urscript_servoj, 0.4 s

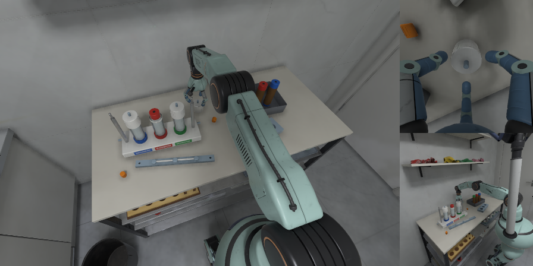R joints 2 69 36 0 69 -22, 692 -27 75, 0 0 -100, 94 34 0, 70, tips 0 -43 147, 38 21 146, -37 22 146. Torso joints 305. Base. Head -19 55. Camera 38 186 747, 54 -19 -82, -33 -95 0
servoj([0.0382, 1.2065, 0.6317, 0.0022, 1.2070, -0.3812])
rq_move(130)
set_thumb([0.000, -0.043, 0.147])
set_index([0.038, 0.021, 0.146])
set_middle([-0.037, 0.022, 0.146])
set_torso([0.305])
set_base([0.000, 0.000, 0.0000])
set_head([-0.3330, 0.9608])

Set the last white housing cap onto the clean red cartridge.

servoj([0.0377, 1.2564, 0.6118, 0.0021, 1.1755, -0.3802])
rq_move(129)
set_base([0.000, 0.000, 0.0001])
